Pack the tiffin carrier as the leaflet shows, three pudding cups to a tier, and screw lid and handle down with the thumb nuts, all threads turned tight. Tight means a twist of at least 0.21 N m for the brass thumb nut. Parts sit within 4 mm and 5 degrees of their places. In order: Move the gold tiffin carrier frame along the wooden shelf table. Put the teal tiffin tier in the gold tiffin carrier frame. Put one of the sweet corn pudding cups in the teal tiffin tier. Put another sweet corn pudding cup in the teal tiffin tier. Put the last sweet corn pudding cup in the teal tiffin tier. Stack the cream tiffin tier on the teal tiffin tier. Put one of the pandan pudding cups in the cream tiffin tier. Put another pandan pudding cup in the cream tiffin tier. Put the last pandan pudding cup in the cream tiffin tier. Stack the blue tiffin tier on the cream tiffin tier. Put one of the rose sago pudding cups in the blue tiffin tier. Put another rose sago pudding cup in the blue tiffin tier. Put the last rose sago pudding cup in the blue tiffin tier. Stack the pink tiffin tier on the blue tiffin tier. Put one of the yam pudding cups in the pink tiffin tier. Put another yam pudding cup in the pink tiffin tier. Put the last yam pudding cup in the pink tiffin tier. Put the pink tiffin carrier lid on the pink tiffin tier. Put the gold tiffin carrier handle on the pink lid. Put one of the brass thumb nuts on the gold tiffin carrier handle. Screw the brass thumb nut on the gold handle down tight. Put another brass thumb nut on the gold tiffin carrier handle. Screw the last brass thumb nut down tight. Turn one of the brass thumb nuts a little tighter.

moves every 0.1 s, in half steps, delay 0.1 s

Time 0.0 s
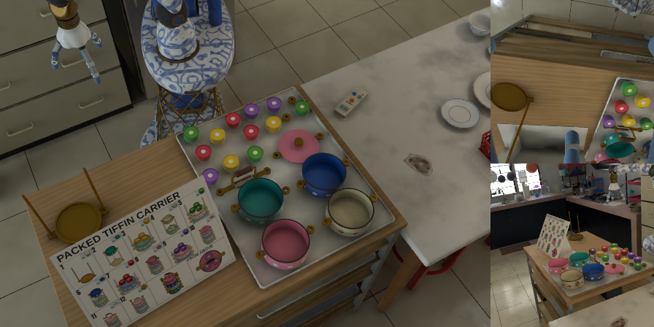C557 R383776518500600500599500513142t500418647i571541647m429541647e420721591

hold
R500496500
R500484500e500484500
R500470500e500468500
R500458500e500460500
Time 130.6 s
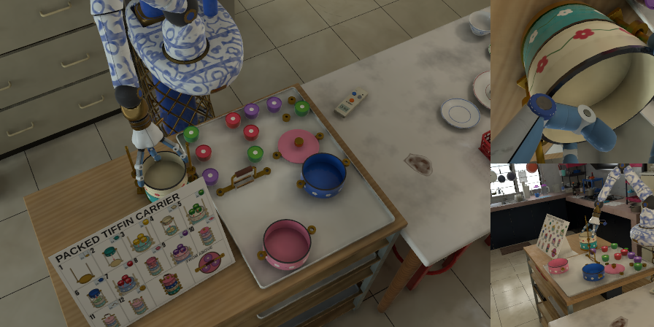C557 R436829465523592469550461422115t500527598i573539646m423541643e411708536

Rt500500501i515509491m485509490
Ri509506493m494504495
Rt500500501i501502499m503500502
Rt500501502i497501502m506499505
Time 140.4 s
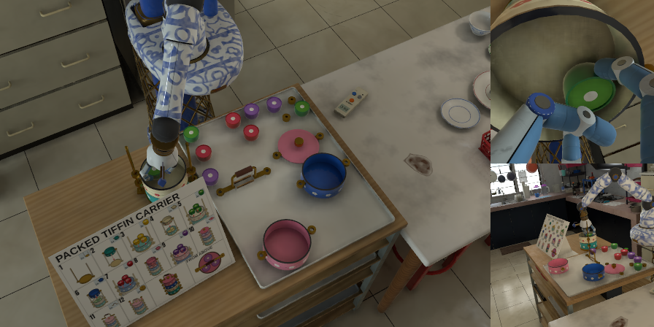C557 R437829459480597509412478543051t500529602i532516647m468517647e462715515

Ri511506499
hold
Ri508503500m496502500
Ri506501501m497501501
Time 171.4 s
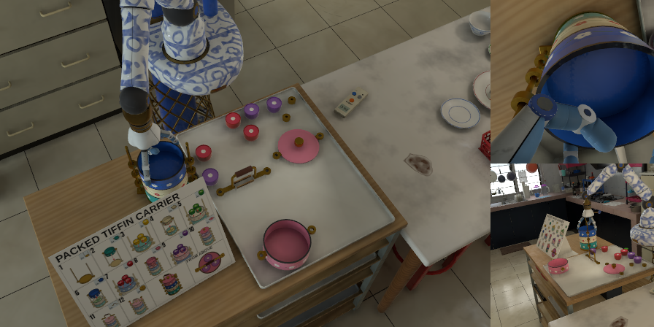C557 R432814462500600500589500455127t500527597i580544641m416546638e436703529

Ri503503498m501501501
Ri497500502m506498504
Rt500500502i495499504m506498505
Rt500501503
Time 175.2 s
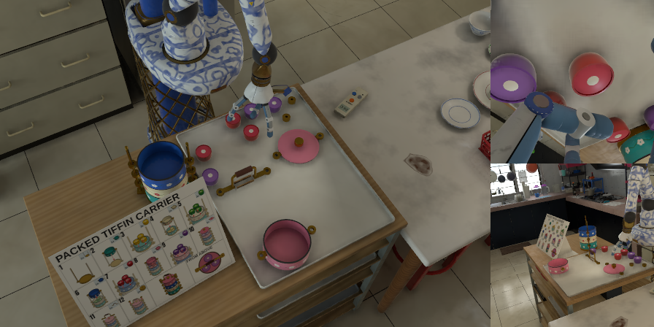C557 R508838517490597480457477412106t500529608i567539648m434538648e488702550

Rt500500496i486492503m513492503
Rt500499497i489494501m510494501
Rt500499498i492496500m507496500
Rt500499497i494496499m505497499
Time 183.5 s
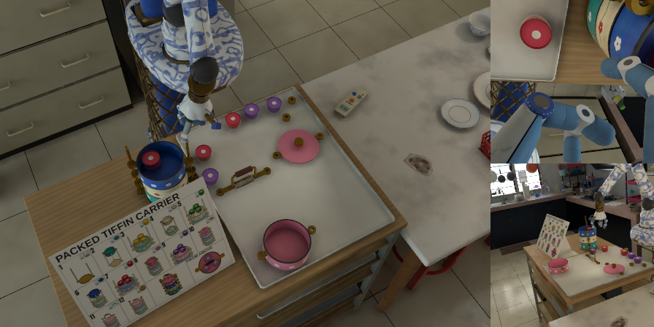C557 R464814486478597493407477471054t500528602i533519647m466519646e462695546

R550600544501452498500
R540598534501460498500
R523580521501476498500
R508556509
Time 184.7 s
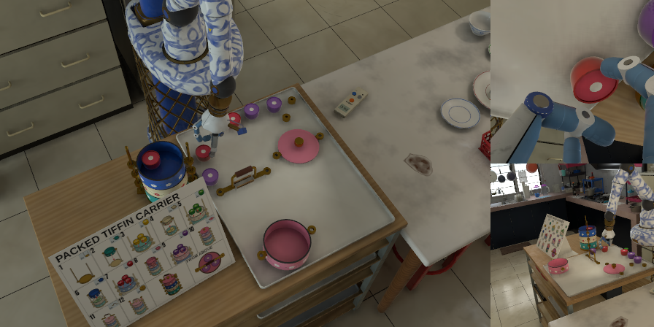C557 R472843493482598488419478445055t500528602i533519647m466520646e477706532

R491516495i501501499
hold
hold
hold
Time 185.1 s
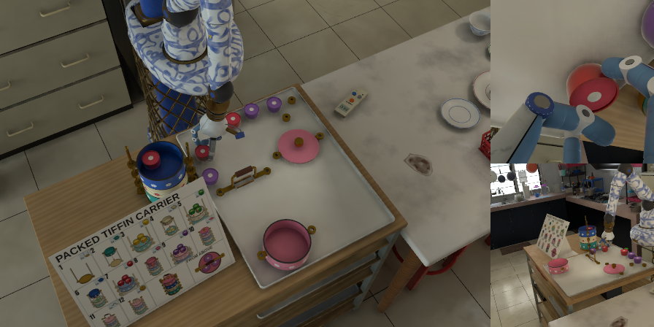C557 R471845493482598488419478445055t500528602i534520646m466520646e478708530

R498500499
R498500501499498502500
R498498501
hold
hold
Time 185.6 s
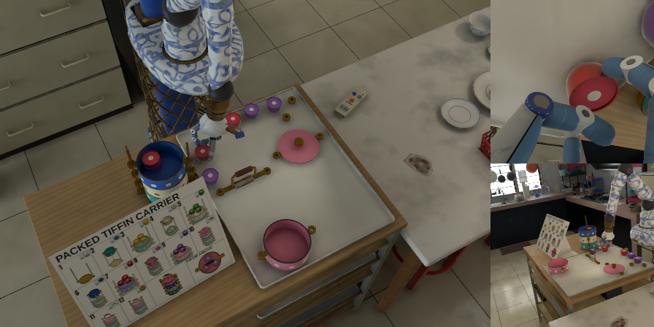C557 R471845493481597487420477445056t500528602i535520646m466520646e479708530

hold
R500500500i493496500m507496500
hold
hold
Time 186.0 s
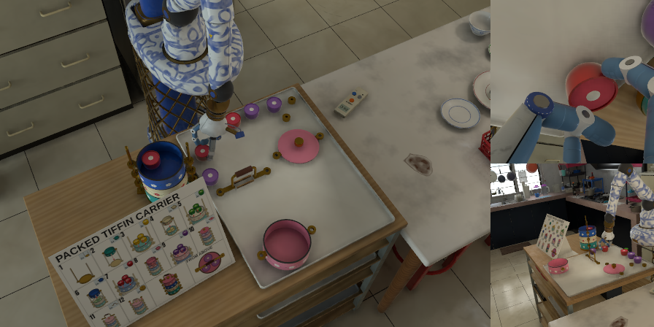C557 R470845493481597487420477445051t500528602i532518646m468518646e479708530

Ri492496500m507497500
Ri489495500m510496500
Ri489496499m512496499
Ri486496498m514496498
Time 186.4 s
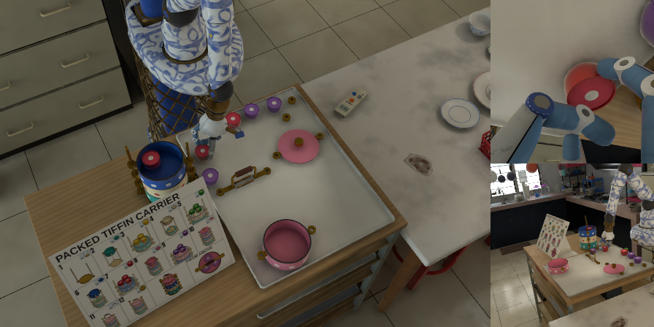C557 R470845493481597487420477445049t500528602i531516648m469516648e479708530

Ri484495495m517496495
Ri483496495m517498495
hold
hold
R500480500e479484508
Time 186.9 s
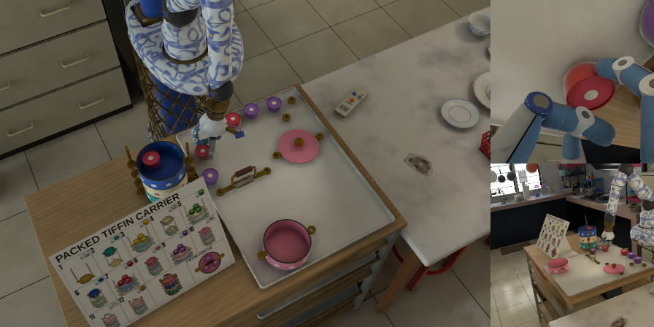C557 R470845493481597487420477445048t500528602i531516648m470516648e479708530

R498454499e459466526
R488422497500490500500e438450549
R479400492500476500500
R467392486500466500500
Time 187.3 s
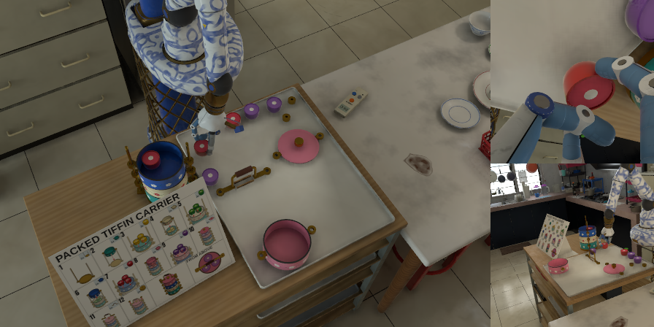C557 R469832492482597486423477440048t500528602i531515648m470516648e466698541

R457392481500458500500
R451394475502452501500
R446398470502448501500
R438414455502446501500
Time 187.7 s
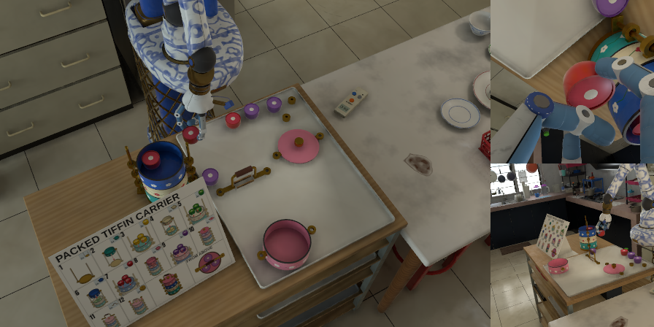C557 R460809487488597481446477419048t500528602i531515648m470516648e452690558

R428436438500446500500
R427458421499448502500
R432476410499450502500
R449498404499454502500
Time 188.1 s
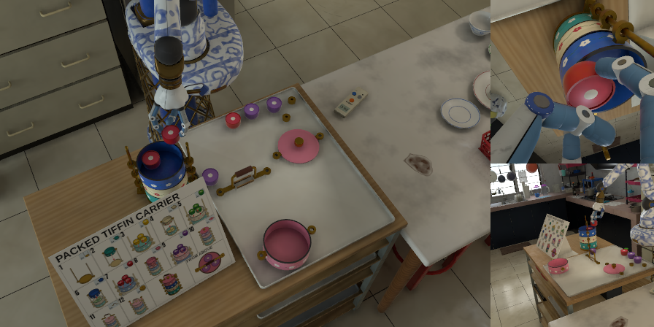C557 R445796472496597478482478404048t500528602i531515648m470516648e448691553

R466518407499458502500
R484534441498474501500
R494538477498490501500
R501524496
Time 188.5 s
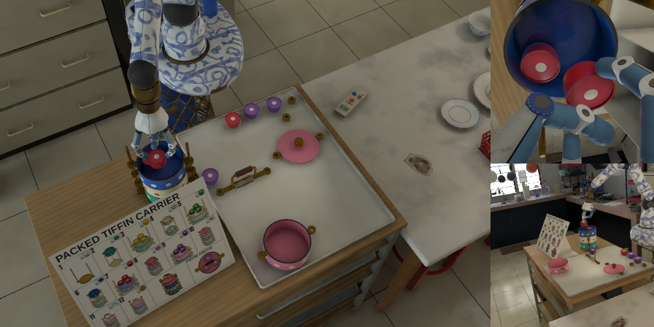C557 R439801457502598478506478403048t500528602i531515648m470516648e445697539

R502508501498498499500
hold
hold
hold
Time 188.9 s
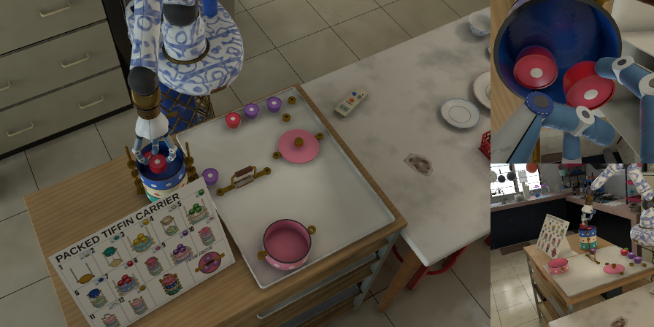C557 R439803456502597477507477403048t500528602i531515648m470516648e445697539

hold
R501516496
R504532493
R505542491
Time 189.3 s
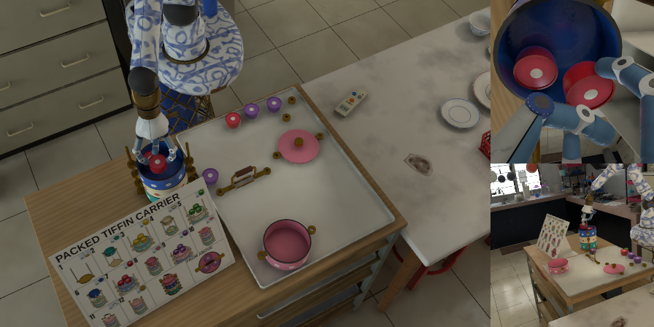C557 R439806456502597477507477403048t500528602i531515648m470516648e445698536

R502544494
R499536498
R500524500
R500512500
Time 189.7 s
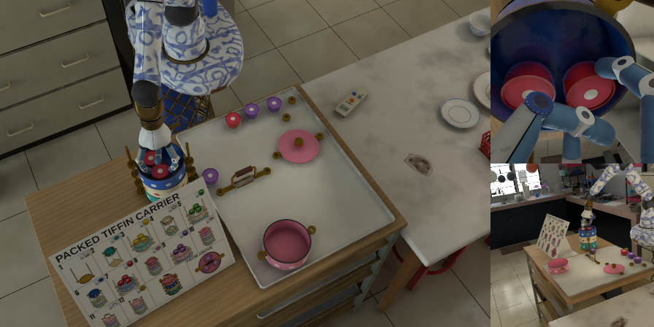C557 R439814455502597478507478403048t500528602i531515648m470516648e444701531

R500504500
hold
hold
Ri504502500m496502500
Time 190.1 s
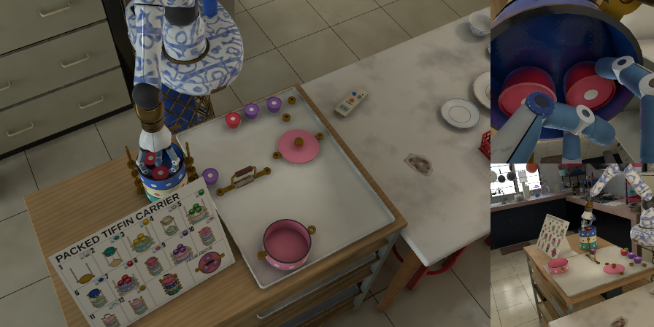C557 R439816455502597477507477403048t500528602i531515648m470516648e444701531

Ri507504500m493504500
Ri509506500m491505500
Ri506504500m494504500
Ri502502500m498502500
Ri500500499m499500500
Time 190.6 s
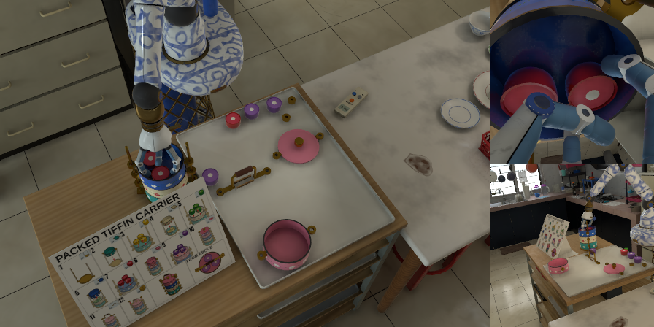C557 R439815455502597477507477403056t500528602i535519647m465520648e444701531

Ri498499500m501499500
Ri497497500m502497499
Ri496497500m504497499
Ri499499500m502498500
Ri501501500m500501500
Ri501502500
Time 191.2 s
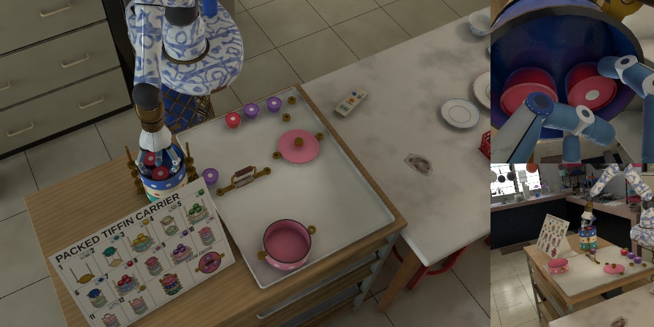C557 R439815455502597477507477403052t500528602i533517647m467517647e444701531

R500496500
R499474504m499501500
R499452512500496500500i501501499
R497442530500478500500i501501499
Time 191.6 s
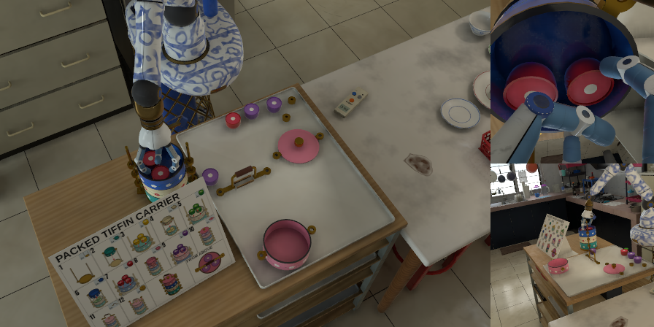C557 R439810456502597477508477403054t500528602i534518647m466519647e444699535

R497446547500456500500m499501499
R511466557502440501500i500501500
R528490562502432501500
R540506562502430501500
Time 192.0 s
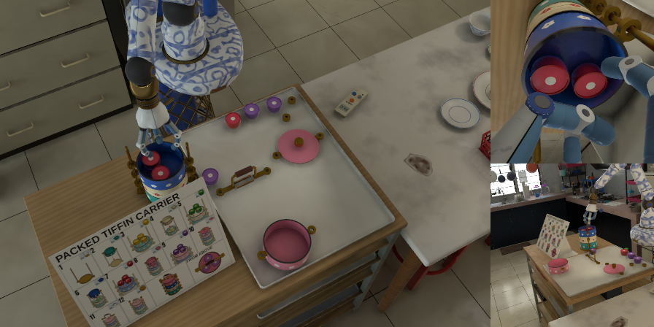C557 R442802468511597480547477415055t500528602i534519647m466519646e442693547

R547512561502432501500
R551518561502432501500
R554524559502430499500
R554530559502430499500
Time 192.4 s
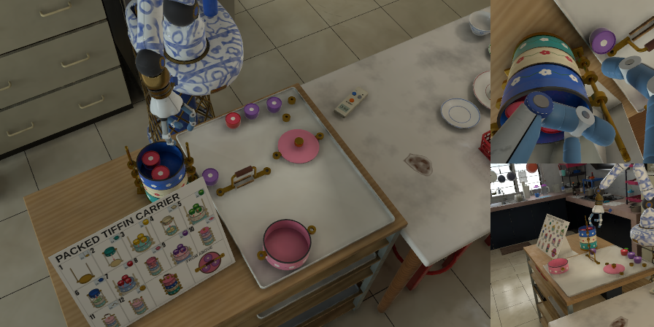C557 R453806481519598488583478449055t500528602i534520647m466520646e443692551

R554534559500432500500
R554538559500432500500e495502490
R554540557502432499500
R552542557502432499500
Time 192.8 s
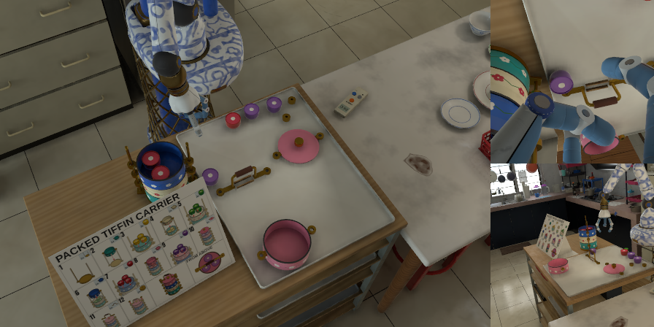C557 R464813493522598497597478491055t500528602i534520647m466520646e443692551

R554542557500432500500
R554542559500432500500
R554546557502432501500
R553558555502434501500
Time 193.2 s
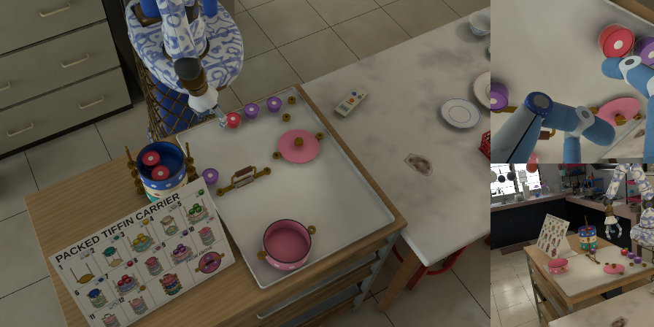C557 R477824508519598511586478547055t500528602i534520647m466520646e444695542

R548564551500440500500
R530560534501462498500
R511550513501486498500
R501528502
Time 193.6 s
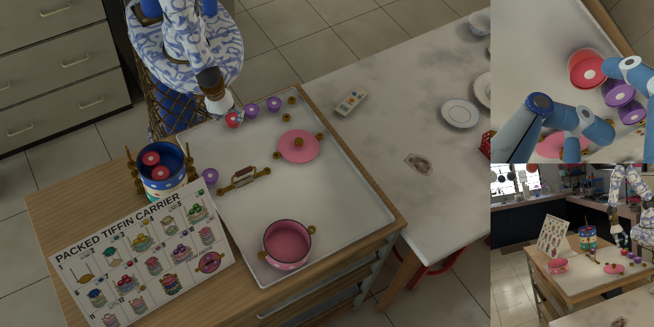C557 R484837516516597517568477570055t500528602i534520647m466520646e447702528

R500508500
hold
hold
R500514500
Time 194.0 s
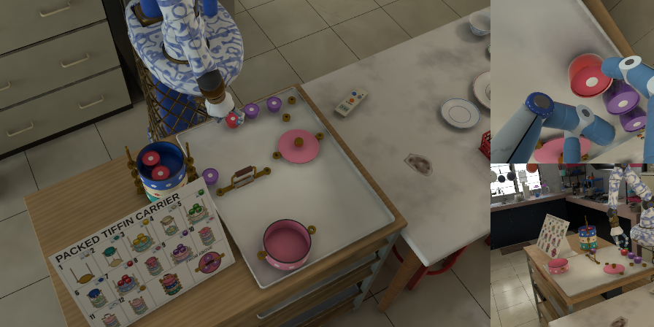C557 R484838516516597516568477570055t500528602i534520647m466520646e447703527

R501526502498498501500
R505528506
R507524510500500500500
R506514508
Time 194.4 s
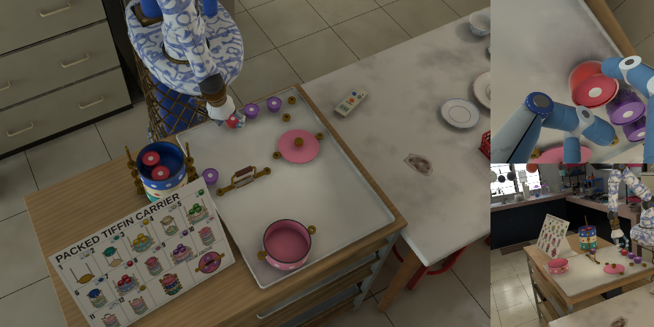C557 R485844517515597516567478570055t500528602i534520647m466520646e450707522

hold
R500500500
hold
Ri494496500m507497500
hold
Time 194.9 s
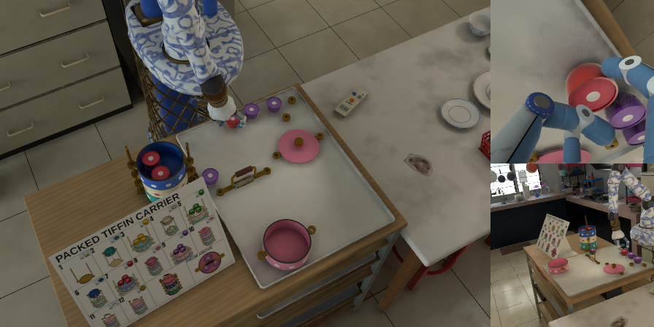C557 R485845517515597516568478570055t500528602i534520647m466519646e451707522

Ri494497500
Ri492497499m507496500
Ri489496498m510495499
Ri486495497m511495499
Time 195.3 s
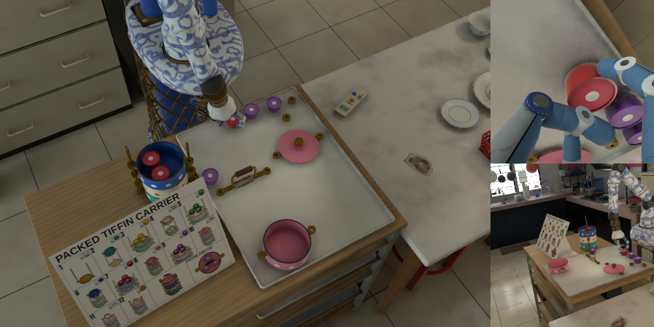C557 R485845517516597516568478570049t500528602i531517647m469517647e450707522

Ri485496497m513495498
Ri484497496m515496497
Ri482498495m518497495
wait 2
R500480500
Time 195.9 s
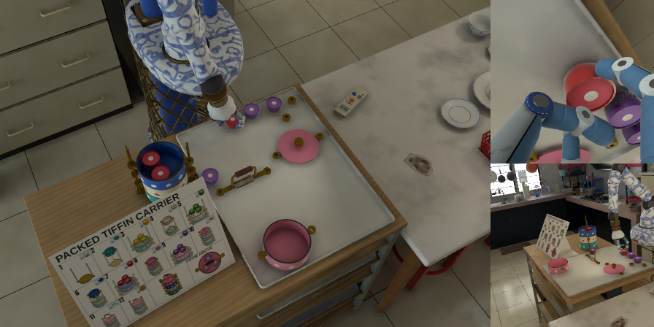C557 R485845517516597516567478570048t500528602i530516647m469516648e450707522

R497454497
R482430482500502500500
R465418463500504500500
R447422445500506500500
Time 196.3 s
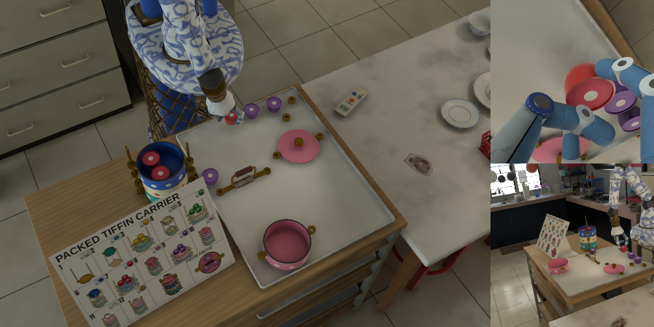C557 R482833514516598515568478570048t500528602i530516647m469516648e444699534

R438432434502508501500
R432436426502508499500
R430438426502508501500
R428440425500508500500
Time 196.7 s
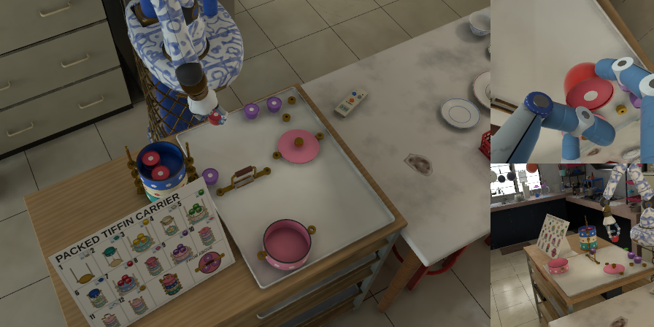C557 R469818500517597515572478566048t500528602i530516647m469516648e438696542

R429442423500508500500
R429444421500510500500
R429446421500510500500
R430448417500508500500
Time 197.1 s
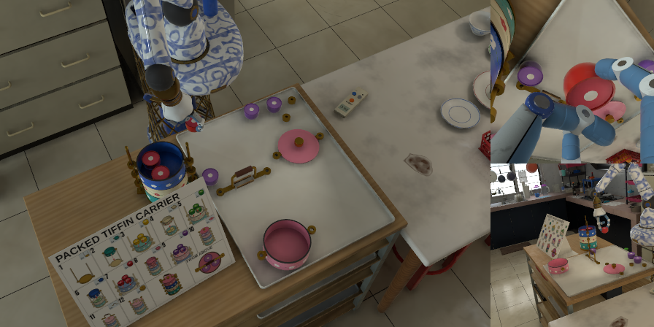C557 R453806483518597514576478560048t500528602i530516647m469516648e433697540

R436454413500508500500
R452474407499508502500
R472498409499508502500
R488524440
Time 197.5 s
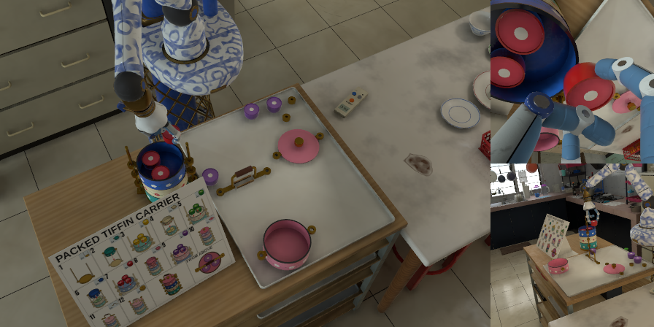C557 R441798464518597513580478556048t500528602i530516647m469516648e428705529

R497538476
R499526496
hold
hold
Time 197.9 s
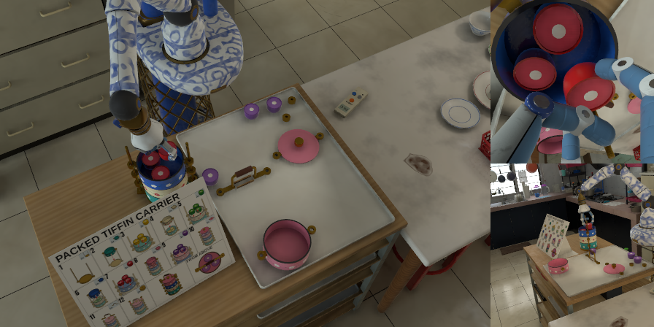C557 R441803458518597513581478555048t500528602i530516647m469516648e427708525

hold
R504514501
R506530502
R504542501
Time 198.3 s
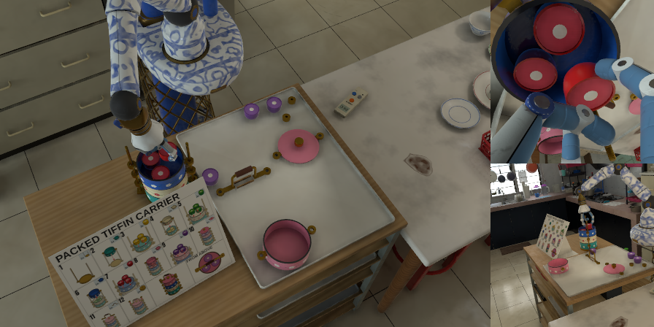C557 R441806459518598512581478555048t500528602i530516647m469516648e427709524

R501546502
R501538502
R502526501
R500512500
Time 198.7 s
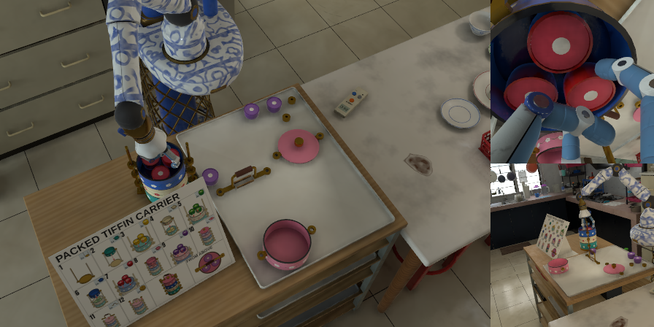C557 R442815459518597513581478555048t500528602i530516647m469516648e426712521

hold
hold
hold
Ri508505500m494503500
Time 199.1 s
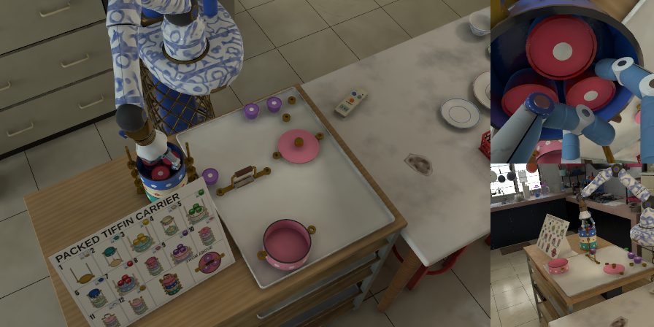C557 R442816459518598512581478555048t500528602i530516647m469516648e426712521

Ri510506500m492505500
Ri510506499m489506499
Ri510505499m494503500
hold
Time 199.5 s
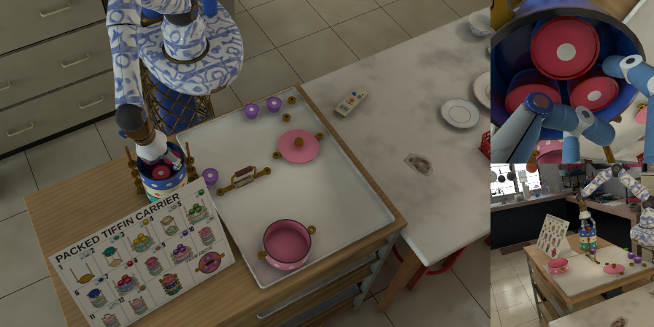C557 R441815459518598512581478555058t500528602i536520647m464519647e426712521

Ri506502501m499499501
Ri503500502m501498502
Ri499498503m503496502
Ri496497502m505495501
Ri492496501m503498500
Ri492497499m501501499
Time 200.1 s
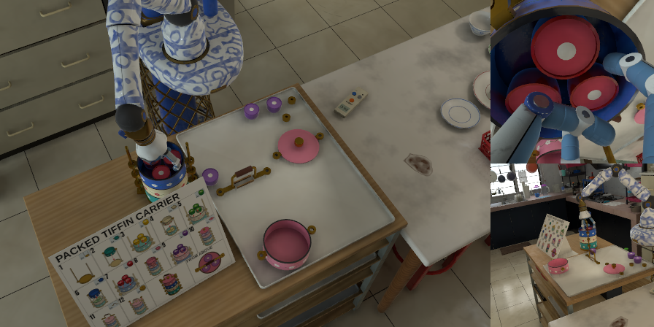C557 R442816459518597513581478555054t500528602i536518649m467515649e426712521

Ri498501498m499503498
R500496500i502503498m498504498
R497478497i504504498
R499456496500502500500
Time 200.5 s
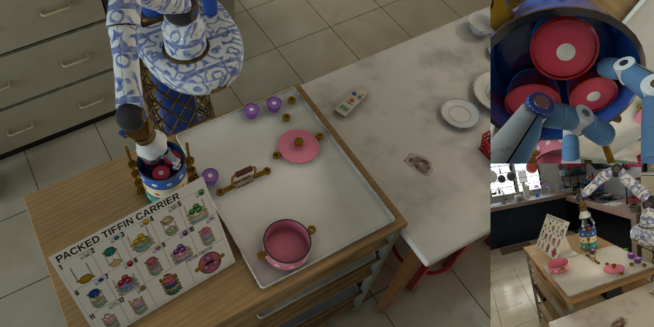C557 R442815459518598512581478555053t500528602i533518647m466518647e426711522

R520434495501512498500i501501500
R547422495503526497500
R576432497504538495500
R597452495502544494500
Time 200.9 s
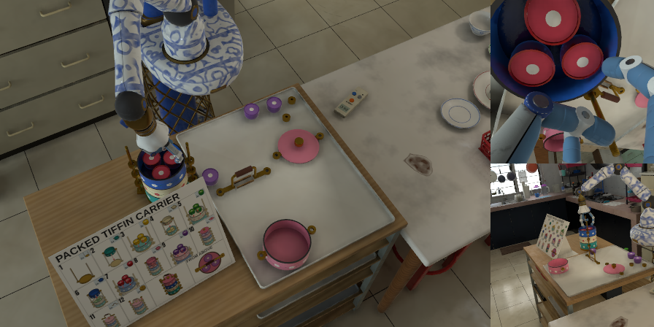C557 R448800457521597510587477543055t500528602i534520647m466519647e431706527

R603478476502544494500
R601500454502542494500
R593516437502540494500
R589522430500538494500
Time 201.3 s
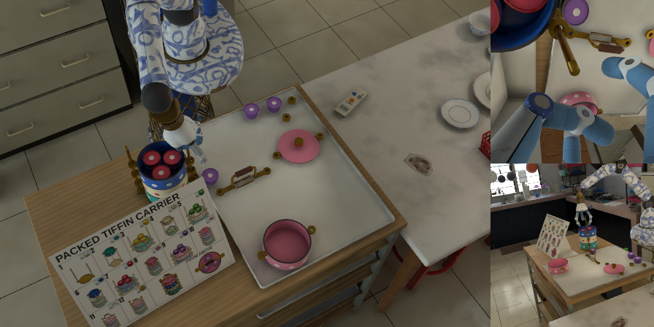C557 R471797450527596504596473512055t500528602i534520647m466519647e440708522

R588526427498538493500
R588528427497538495500
R590530432497540495500
R590534434497540495500
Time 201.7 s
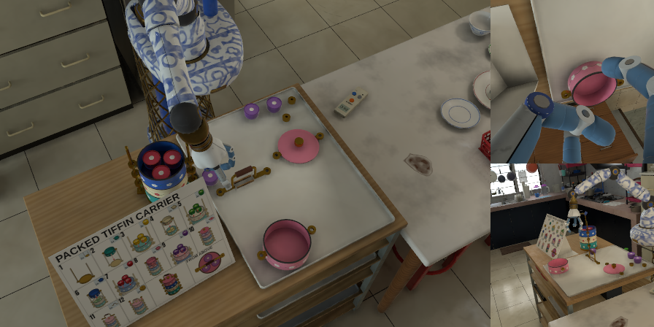C557 R490802435530595496594470484055t500528602i534520647m466519647e450718511

R589542438495540494500
R589552443495538494500
R583564449495536496500
R573576455495532496500
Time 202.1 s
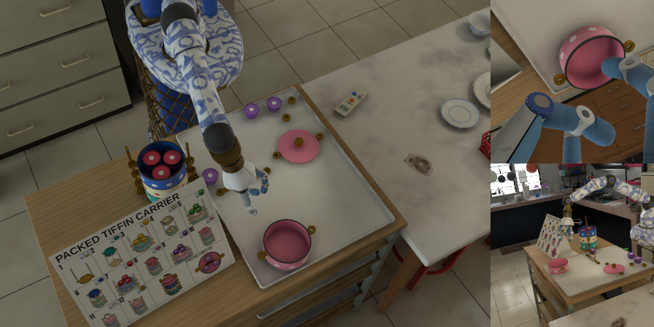C557 R510812422530594486584467458055t500528602i534520647m466519647e464731503

R561586463495526496500
R543590473496518499500
R523576484496510499500
R508554494
